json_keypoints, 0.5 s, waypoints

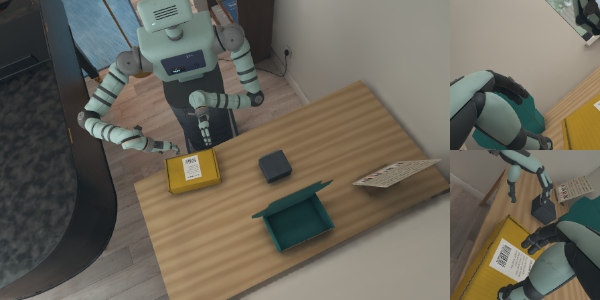R 460 -159 184, 0 0 -100, 18 98 0, 60, tips 13 3 104, 18 76 106, 3 76 105. L 443 15 166, 71 -2 -71, -71 -10 -70, 60, tips 13 -3 104, 18 -75 105, 4 -75 105. Base. Camera 987 101 1250, -40 -1 -92, 21 97 -11
{"right": {"points": [460.2, -159.7, 303.6, 453.0, -198.7, 183.5, 467.2, -119.9, 183.7], "thumb": [12.6, 3.1, 104.5], "index": [17.7, 75.8, 105.6], "middle": [3.1, 75.7, 105.4]}, "left": {"points": [358.0, 17.0, 250.5, 414.6, 11.0, 137.6, 470.9, 18.9, 193.5], "thumb": [12.7, -3.0, 104.4], "index": [17.7, -75.4, 105.2], "middle": [3.6, -75.2, 104.9]}, "base": [0.0, 0.0, 0.000]}

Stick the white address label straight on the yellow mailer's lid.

{"done": true}
